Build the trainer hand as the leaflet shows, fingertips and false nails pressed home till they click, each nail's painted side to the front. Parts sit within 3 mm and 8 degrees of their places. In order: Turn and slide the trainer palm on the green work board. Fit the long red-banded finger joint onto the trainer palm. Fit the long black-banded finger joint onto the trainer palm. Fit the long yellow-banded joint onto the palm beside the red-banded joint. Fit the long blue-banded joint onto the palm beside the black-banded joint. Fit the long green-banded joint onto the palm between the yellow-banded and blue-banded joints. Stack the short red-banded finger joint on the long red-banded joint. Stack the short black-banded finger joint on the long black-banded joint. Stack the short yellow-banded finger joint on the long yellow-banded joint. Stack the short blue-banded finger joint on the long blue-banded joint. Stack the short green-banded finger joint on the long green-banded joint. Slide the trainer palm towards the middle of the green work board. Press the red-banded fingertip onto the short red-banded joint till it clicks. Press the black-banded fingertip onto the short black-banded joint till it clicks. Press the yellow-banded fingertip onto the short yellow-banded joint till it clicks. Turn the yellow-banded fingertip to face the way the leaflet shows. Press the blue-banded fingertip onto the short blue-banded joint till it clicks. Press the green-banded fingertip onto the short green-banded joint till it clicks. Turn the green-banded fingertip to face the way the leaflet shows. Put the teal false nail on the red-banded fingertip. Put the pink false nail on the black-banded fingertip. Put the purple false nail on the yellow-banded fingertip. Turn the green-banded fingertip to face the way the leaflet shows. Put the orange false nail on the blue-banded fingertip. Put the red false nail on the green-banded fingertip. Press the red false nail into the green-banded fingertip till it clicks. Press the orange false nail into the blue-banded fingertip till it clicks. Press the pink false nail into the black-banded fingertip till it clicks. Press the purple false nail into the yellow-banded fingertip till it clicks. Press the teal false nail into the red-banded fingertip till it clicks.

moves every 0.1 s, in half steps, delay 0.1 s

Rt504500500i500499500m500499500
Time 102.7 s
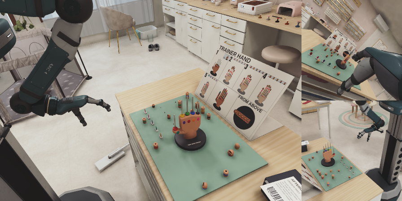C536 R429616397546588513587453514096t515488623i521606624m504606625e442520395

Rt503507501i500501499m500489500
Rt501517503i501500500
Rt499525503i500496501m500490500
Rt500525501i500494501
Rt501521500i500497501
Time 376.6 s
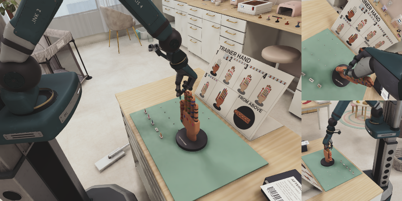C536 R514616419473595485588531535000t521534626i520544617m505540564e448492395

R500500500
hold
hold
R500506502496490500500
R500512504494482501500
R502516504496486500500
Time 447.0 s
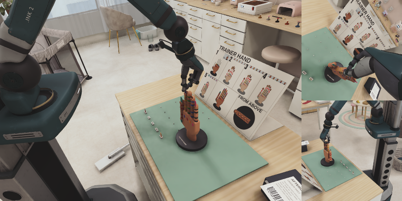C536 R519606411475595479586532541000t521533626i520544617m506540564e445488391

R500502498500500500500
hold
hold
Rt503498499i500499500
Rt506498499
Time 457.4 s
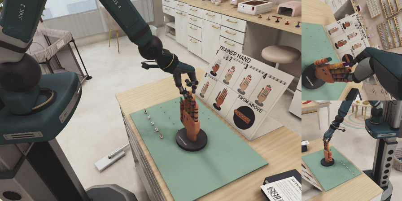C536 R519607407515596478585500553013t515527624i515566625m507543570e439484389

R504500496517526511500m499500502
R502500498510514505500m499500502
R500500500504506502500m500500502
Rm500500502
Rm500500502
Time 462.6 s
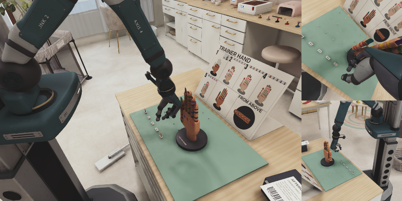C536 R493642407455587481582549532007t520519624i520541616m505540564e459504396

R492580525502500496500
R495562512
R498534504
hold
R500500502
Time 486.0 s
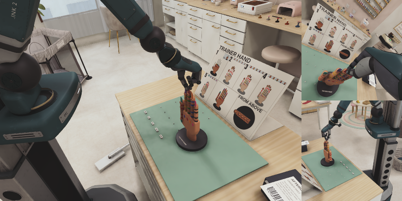C536 R518602406500600507600500509000t514541624i517551625m507544570e436481386

R496518498m500500497
R498518500
R498518500m500500497
R498510500
R498500500t506525488m500500497
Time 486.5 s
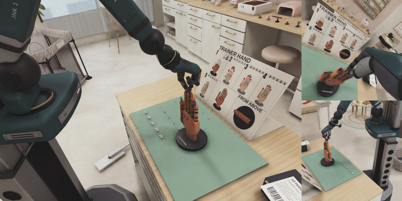C536 R518602406501600507600499509000t514541624i517551625m507544566e436482386

R500496500
hold
Rt506526488m500501499
hold
hold
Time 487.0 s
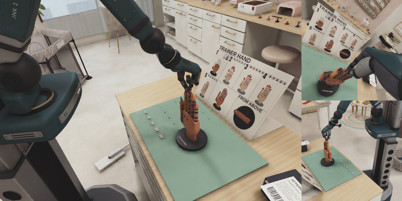C536 R518602406500600507600500509000t514541624i517551626m507544563e436481386

Rt503514495i502486494
Rt499500500i500499500m500499500
Rt500498500i500502500
Rt500496500i499504500
Rt500493500i498512501m500500503
Rt501491500i498510499m500500506
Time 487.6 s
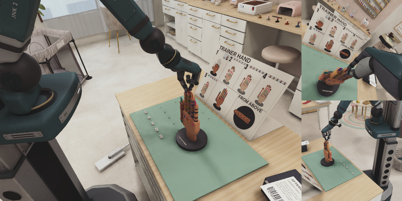C536 R518602406500600507600500509000t514538624i517554626m507544563e435481386

Rt501496500i499506499m500500508
Ri500500499
R502490498i500499500m500500502
R502476498498498500500m500500502
R505476491494494501500m500500502
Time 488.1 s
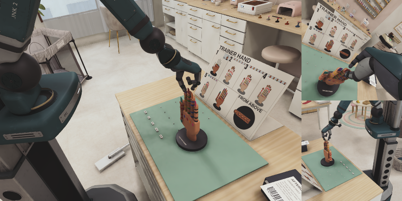C536 R518600406500600507600500509005t515533624i516562625m507543571e434480386

R509494483488486499500
R512514479486484497500m500500502
R510530481488488499500
R505530488492492499500
hold
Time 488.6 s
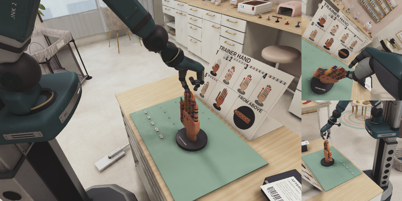C536 R521602402500600497598500519004t515533624i516561625m507543574e437482385

R500504498
hold
hold
Rt500504500i500496500
hold
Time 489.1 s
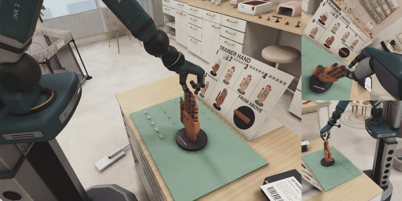C536 R521603401501600496598500520004t515533624i516561625m507543574e438482385

Rt500504500i500495500
Rt500504500i500495500
Rt500504500i501495500
Rt500504500i501495500
Rt500504500i501496500
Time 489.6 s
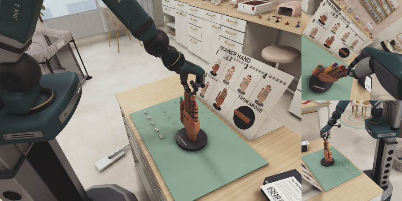C536 R521603401501600496598500520000t515539624i516554626m507543574e438482385

Rt500504499i500495498
Rt501514495i502485494m500500498
Rt503523489i505477488m500500497
Rt503526487i505475486m500500497
Ri505474487m500500497
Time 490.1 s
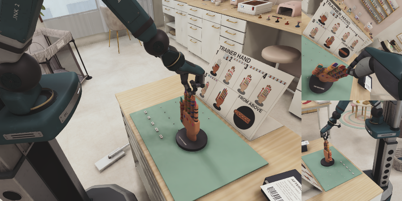C536 R521603401501600496598500520000t515541624i517552625m507543571e438482385

Rm500500497
Ri505474487m500500497
R498504500m500500497
R498510500
R496516500m500500497
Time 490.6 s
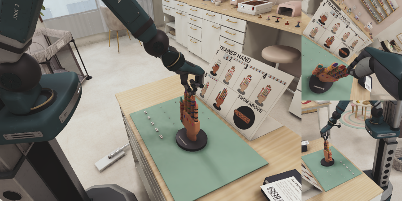C536 R521604401501600496598499520000t515542623i517552625m507543567e438483385

R496520500
R496520500500500502500t504525489m500500497
hold
R498512500
R500502500m500501499
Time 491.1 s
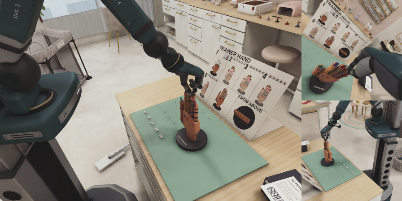C536 R521604401502600497598499520000t514542624i517552625m507543564e438483385

R500498500
hold
hold
Rt503519492i504480491
Rt501507498i501493498
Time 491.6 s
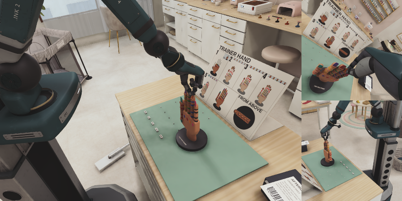C536 R521604401501600497598500520000t514542624i517552625m507544563e438483385

Rt500499500i500501500
Rt500497500i500503500
Rt500495500i499505500
Rt501492500i499508499m500501503
Rm500499504
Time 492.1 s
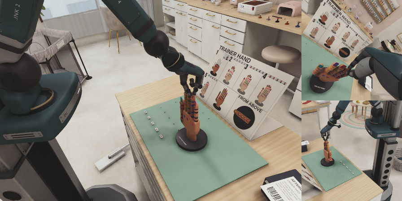C536 R520604401501600496598500520000t514536624i516557626m507545564e438483385

Rt501496500m500499508
R500498498t500499500i500501500
R502486498i500500501m499501504
R502476496m499500502
R507492487498500500500m500500502
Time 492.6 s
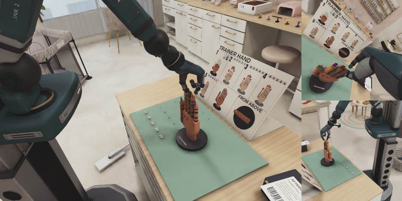C536 R521602401501600496598500520005t515532624i516561626m506544571e436482385

R512518477496498498500m500500502
R512540479496498498500m500500502
R509544483496498500500
R503530490
hold
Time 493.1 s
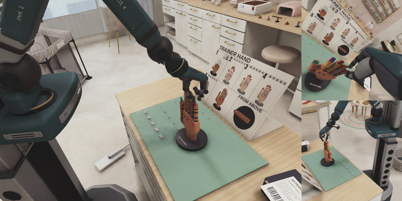C536 R523609397501600493598501521005t515532624i516561626m506544574e443486384

hold
hold
Rt500505500i500494500
hold
Ri501493500
Rt500504500i501493499
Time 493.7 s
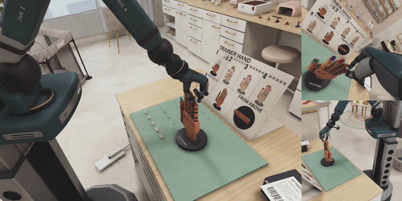C536 R523609397501600493598500521000t515536624i516556626m506544574e443486384

Rt500504500
Rt500504500
Rt501504498i501495498
Rt502514495i503484494m500500498
Rt503523489i505475488m500500497
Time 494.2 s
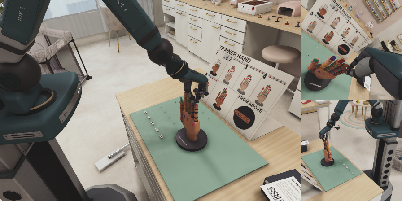C536 R523609397501600493598500521000t515539624i517552625m506544574e443486384

R500498500t503525488i505474486m500500497
R498502500t503526488i504474486m500500497
R498510500m500500497
R496516500i505475487m500500497
R496518500500500500500m500500497
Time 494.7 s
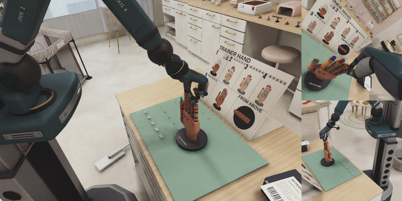C536 R523610397502600493598500521000t514540624i517550625m506544569e443486384

R496520498
Rt505525489m500500497
R498512500
R498502500m500500497
R500498500
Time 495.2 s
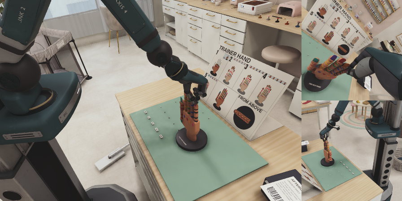C536 R523610397502600493598499521000t514540624i517550625m506544565e443486384

hold
Rt504525489m500501499
hold
hold
Rt502513495i502486494
Rt501500500i500499500m500499500
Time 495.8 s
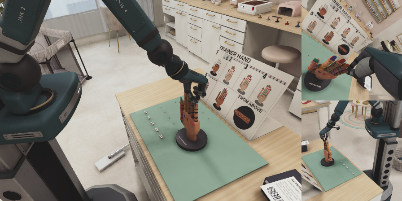C536 R523610397502600493598500521000t514540624i517551625m506545563e443486384

Rt500498500i500502500
Rt500496500i500504500
R500500500t501493500i499511500m500500503
Rt501493500i498513500m500500506
Rt501496500i498513499m500500508
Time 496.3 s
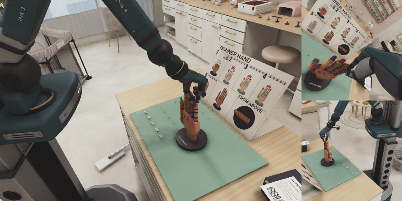C536 R523610397501600493598500521003t514533624i516558626m506544566e443486384

Rt501499500i500503499m500500506
R500486500i500499500m500500505
R500464500i500497500m500500502
R497452506502502500500t500501500m500500502
R490456519506506501500
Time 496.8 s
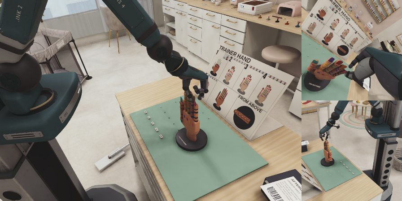C536 R523604397502600494598500521005t515532624i515562625m506544573e439483384

R483468536512510503500
R477476552518514502500m500500501
R475486556520516502500
R478498548518512502500
R487514531512508501500
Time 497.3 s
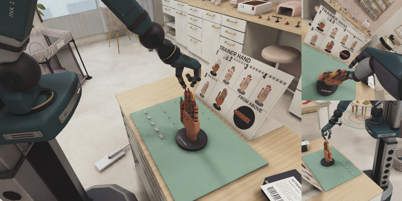C536 R517599409500600508600500510005t515533624i515561625m506543574e433480387

R493534515
R497536506
R500520502
R500504500
hold
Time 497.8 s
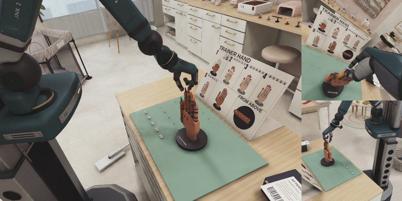C536 R516604411500599510600499508005t515533624i515561625m506543574e436482388

hold
Rt500504500i501495500
hold
R500500500
Rt500504500i500495500
Ri500495500
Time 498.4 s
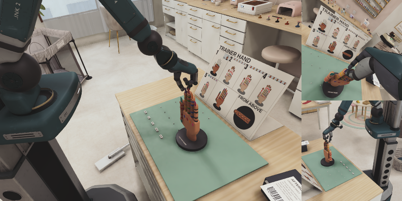C536 R516604411500599510600499508000t515536624i516557625m506544574e436482388

Rt500503500i500495500
Rt500504500
Rt500504499i501495498
Rt502513495i503485494m500500498
Rt503522490i505476488m500500497
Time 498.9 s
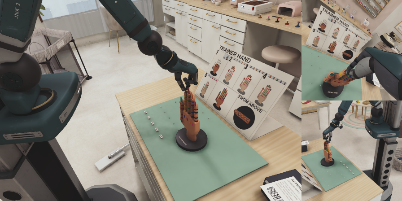C536 R516604411500599510600499508000t515539624i516552626m506544574e436482388

Rt503525488i505475487
Ri504474486m500500497
Rm500500497
Rt504524489m500500497
R498504498m500500497
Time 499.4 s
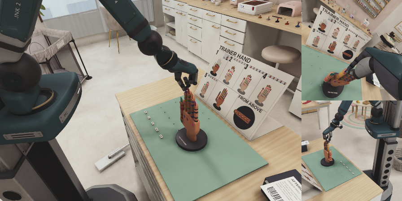C536 R516604411500599510600499508000t515541623i517551625m506544569e436482388

R498510498
R496516498500500502500m500500497
R496520500
R498520500m500500497
hold
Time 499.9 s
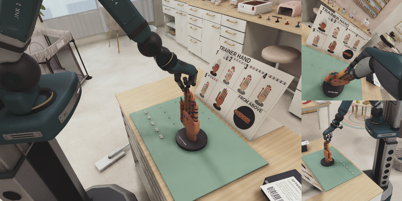C536 R516605411500599511600499508000t514541623i517551625m506544565e437483388

R498512498
R498502500m500501498
R500498500
R500498500
hold
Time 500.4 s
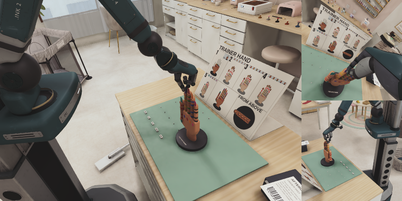C536 R516605411499599510600500508000t515541623i517551625m506545563e437482388

hold
Rt502513495i502486494
Rt500501500i500499500
Rt500498500i500502500
Rt500496500i500504500
Rt500493500i499508499m500499503
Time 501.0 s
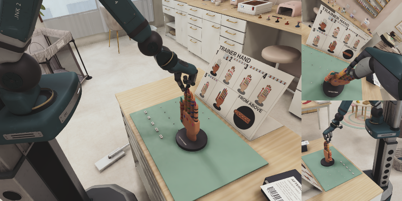C536 R516605411499599510600500508000t514539624i517553626m506545562e437482388

Rt501493500i499509499m500499506
Rt501496500i499506500m500497506
R500500500m500500506
R500492500i499500501m500501504
R500478502500498500500m500501504
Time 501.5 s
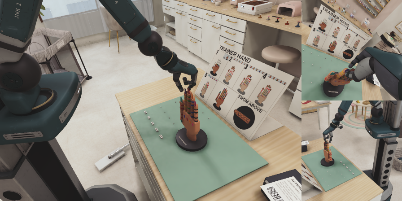C536 R516605411499599510600500508004t515533624i516562625m507543570e436482388

R497478506498494498500t500500501
R493496515494488499500m500500502
R490518523490480499500m500500502
R489532529488474499500
R489544529488476497500
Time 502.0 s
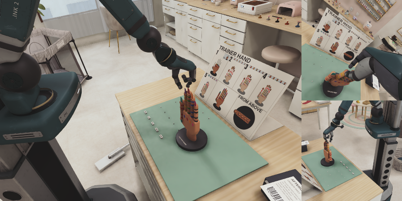C536 R515604414499600505598500519004t515533625i516561626m507543574e436482390

R490560525490480497500
R493564517494486499500
R497558508
R496540502
R498518500
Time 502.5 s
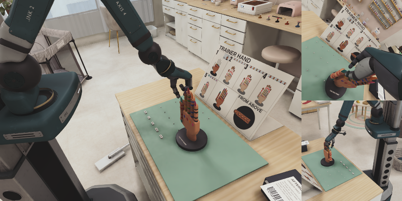C536 R513619418500600498595500531004t515533625i516561626m507543574e446489394

hold
hold
hold
Rt500506500i501494500
hold
Rt500506500i501493500
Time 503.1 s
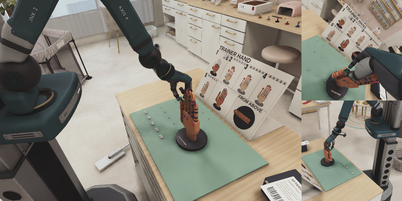C536 R513620418501600498595500531000t515536625i516557626m507543574e446490394

Rt500506499i501493499
R498500500t500503499i500496499
Rt501512496i502488496m500500498
R498500502t502521491i503479490m500500497
Rt503527487i505474486
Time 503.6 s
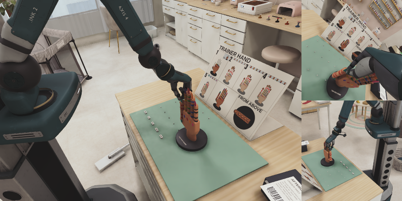C536 R513620418501600499595500531000t515541624i517552626m507543573e446490394

R498504500i504474486m500500497
R498510498m500500497
R496516498m500500497
R496518498t504525488m500500497
R498520500
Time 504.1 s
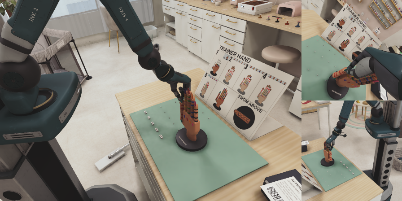C536 R512621418501600499595499531000t514542623i517552625m507543568e447490395

Rt505525489m500500497
R498512500
R500502500t504525489m500500497
R500498500
R500498500
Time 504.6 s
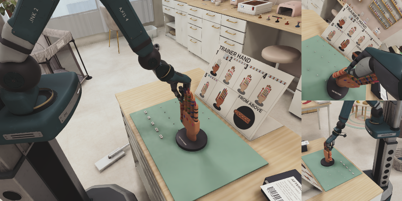C536 R512620418501600499595500531000t514542624i517552625m507544564e446490394

Rt504525488m500501498
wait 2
Rt502513495i502487495
Rt500499500i500499500m500499501
Rt500498500i500502500
Rt500496500i500504499
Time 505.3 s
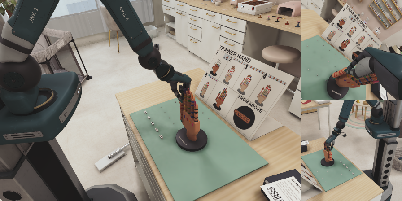C536 R512620418501600499595500531000t514541624i517553626m507544563e446490394

Rt501490500i499510499m500500503
Rt501488500i498512499m500501505
Rt501492500i498508500m500500506
Ri499503501m500500503
R500488500m500500502
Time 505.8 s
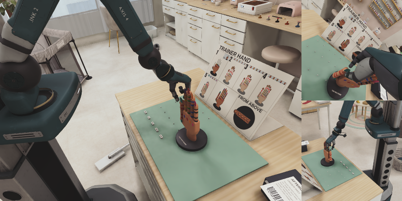C536 R512620418501600499595500531010t515529624i515565625m507544569e446490395

R500466500m500500502
R494446497498498500500
R487434491498498502500m499500502
R472440480496498504500m499500502
R449458464493498511500m500500502
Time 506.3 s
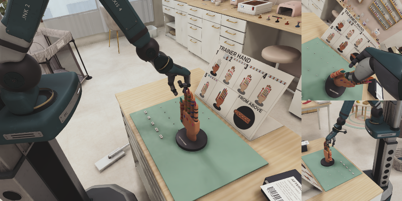C536 R511609417500600497595501532010t515529624i515564626m506544571e436482391

R437476447489498515500m500500502
R442484433486498521500m500500502
R465490425482498528500
R493494418483496532500
R517500416483496536500
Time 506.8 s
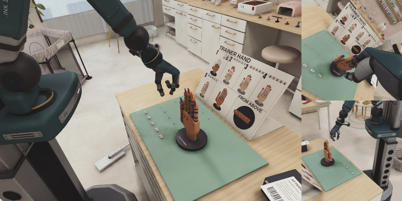C536 R497603402483598486592521533010t515529624i515564626m506543574e428477385

R531502415487496537500
R537502418491496533500
R534504429493496529500
R525512448496496522500
R515522469499498512500
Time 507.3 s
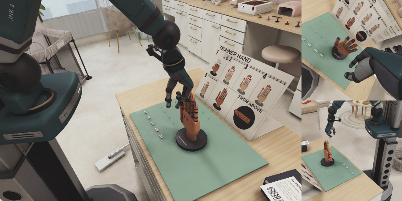C536 R504604382457587476581549533010t515529624i515564626m506543574e441484380

R507524483499500506500
R501514494
hold
hold
hold
R487492517500494500500t500495501i500505500
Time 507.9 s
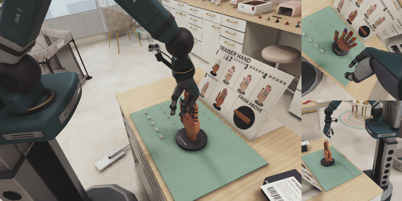C536 R505607379453585475579552533010t515529624i515564626m506543574e444486379

R471482539500490500500
R455470560500484500500t500496500
R446464575500480500500
R441462582500476500500
R437462586500474500500
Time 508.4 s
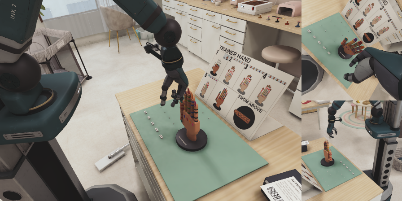C536 R496601392458585470574552543016t515525624i516569626m506543574e433480385

R438460588500472500500
R438460588500472502500
R439462586500472502500
R443464579500472502500
R452470567500478500500
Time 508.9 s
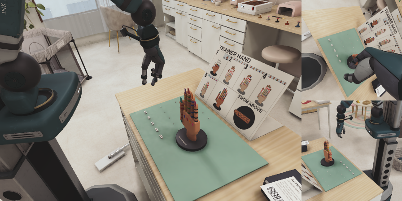C536 R480591413467585460561552560017t515525624i516569626m506543574e418474389

R464478549500484500500
R480488526
R493496511
hold
hold
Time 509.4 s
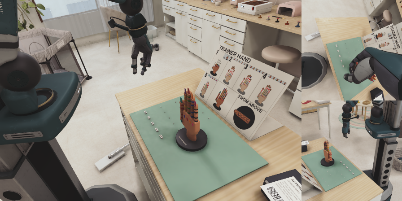C536 R474587421471585457555552566017t515525624i516569626m506543574e415473390

hold
hold
hold
hold
hold
